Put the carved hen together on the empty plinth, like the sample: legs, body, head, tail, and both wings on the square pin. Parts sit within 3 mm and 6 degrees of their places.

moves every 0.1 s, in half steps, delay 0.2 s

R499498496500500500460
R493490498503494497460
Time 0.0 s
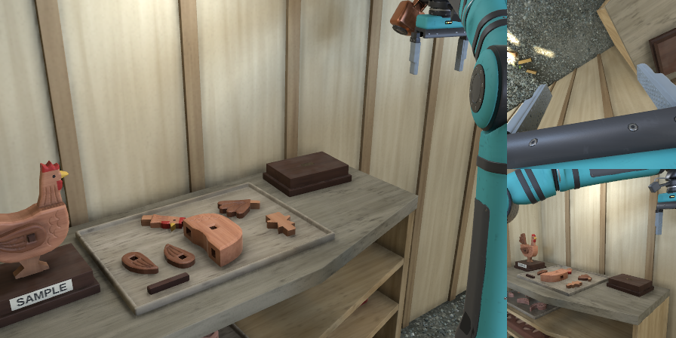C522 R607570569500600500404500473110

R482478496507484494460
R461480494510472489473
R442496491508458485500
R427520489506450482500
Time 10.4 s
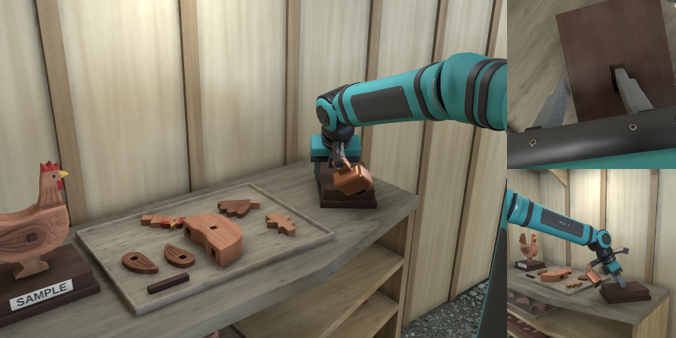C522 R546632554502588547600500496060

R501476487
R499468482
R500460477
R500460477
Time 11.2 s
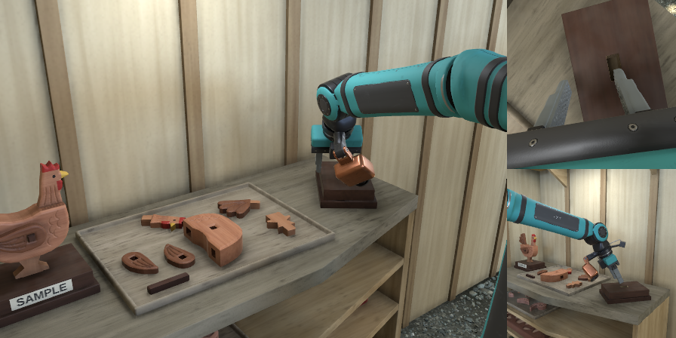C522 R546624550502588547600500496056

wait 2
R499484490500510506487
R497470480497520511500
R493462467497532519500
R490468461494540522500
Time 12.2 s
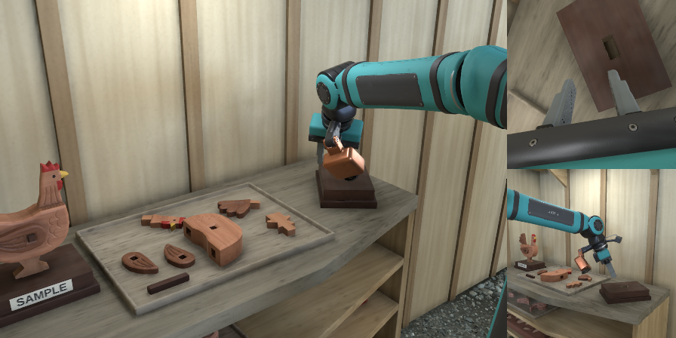C522 R544618543501590544595513473043

R480494447493550529500
R480494447493550529500
R480496447491550529500
R478498448491550529500
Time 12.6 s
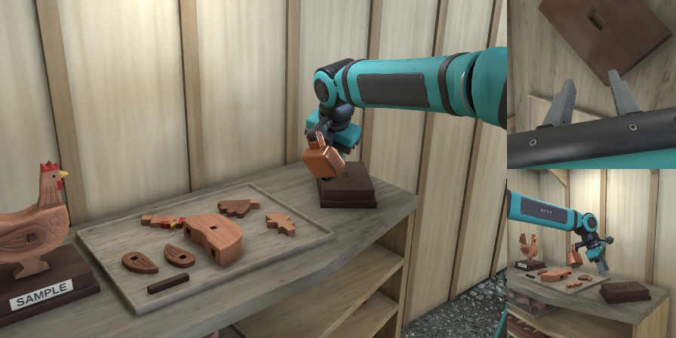C522 R541616535498591541579526445043

R479498446493550529500
R479498446493550529500
R477500446493550529500
R478502448493550529500
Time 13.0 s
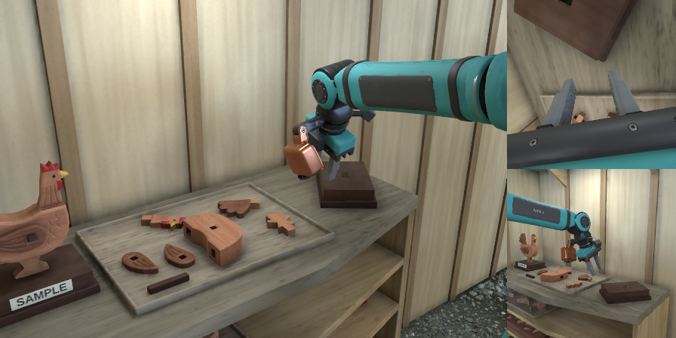C522 R537616526495592538553535423043

R478502448493550529500
R478502448493550529500
R480500447493550529500
R478502450493548529500
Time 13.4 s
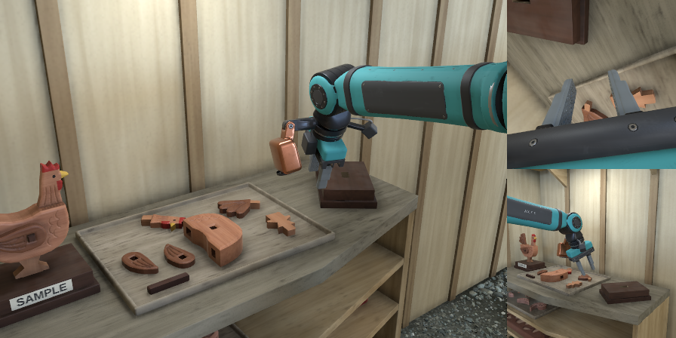C522 R533617517490592537520538410043

R479504452493548529500
R479504452493548529500
R481506451493548527500
R479504454493548527500
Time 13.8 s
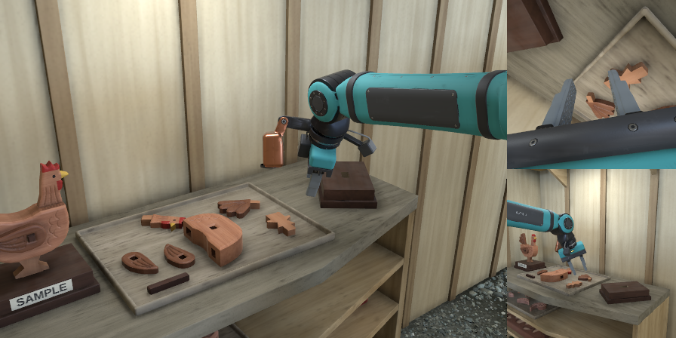C522 R529617509486592537486535408043

R480504456495548526500
R480506458495548528500
R481508460495546528500
R482508463493546529500
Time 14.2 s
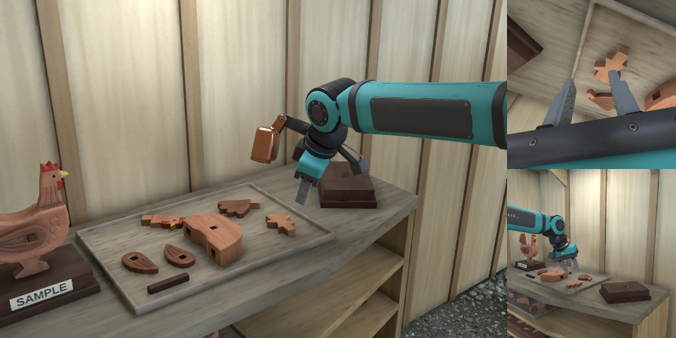C522 R525618501482591539454527415043

R483512467493544527500
R484512471494544524500
R486512477496540522500
R489514482495536520500
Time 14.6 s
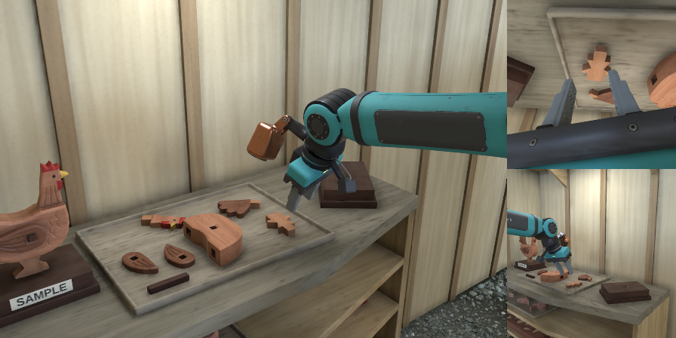C522 R522620495479589541429515431043

R491518490496528516500
R492520494497520513500
R495514497498512507500
hold
